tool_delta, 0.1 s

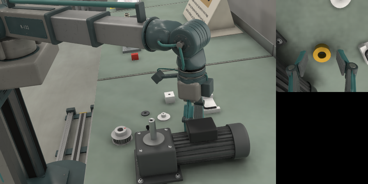R 84 475 672, 0 100 0, 47 0 88, 59. Camera 503, -6 48 88, 99 13 0

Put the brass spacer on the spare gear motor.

R500500508
